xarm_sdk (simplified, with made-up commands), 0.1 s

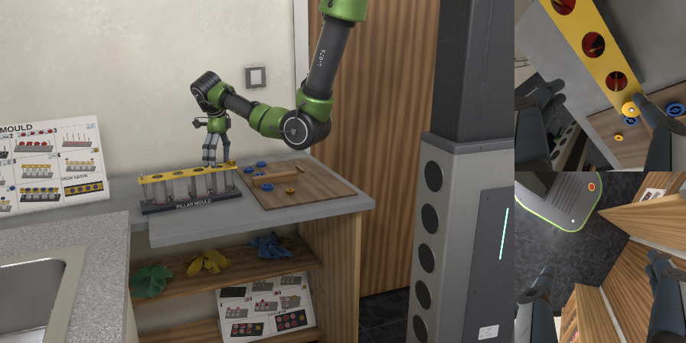R 179 -159 904, 26 16 -95, 72 62 30, 126, tips 0 -75 146, 12 74 147, -12 74 147. L 438 510 993, -16 9 -98, 85 -50 -18, 97, tips 0 56 146, 12 -58 147, -12 -58 147. Base. Camera -813 583 1384, 93 -15 -33, -17 -98 -6
right.set_servo_cartesian([179.4, -158.6, 904.2, 162.3, 2.7, 129.7])
right.set_gripper_position(850)
right.move_thumb(0.0, -74.9, 145.6)
right.move_index(11.5, 73.7, 146.7)
right.move_middle(-11.5, 73.7, 146.7)
left.set_servo_cartesian([438.1, 510.4, 992.9, -169.6, 0.0, 59.2])
left.set_gripper_position(654)
left.move_thumb(0.0, 56.2, 146.1)
left.move_index(11.5, -58.0, 146.9)
left.move_middle(-11.5, -57.9, 146.8)
base.move(0.0, 0.0, 0.0)

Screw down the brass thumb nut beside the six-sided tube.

right.set_servo_cartesian([179.3, -159.1, 904.2, 162.2, 2.6, 129.7])
right.move_thumb(0.0, -74.8, 145.6)
right.move_index(11.5, 73.6, 146.8)
right.move_middle(-11.5, 73.6, 146.8)
left.set_servo_cartesian([440.7, 506.7, 992.8, -169.7, 0.1, 59.1])
left.set_gripper_position(682)
left.move_thumb(0.0, 60.5, 145.3)
left.move_index(11.5, -58.4, 146.9)
left.move_middle(-11.5, -57.7, 146.7)
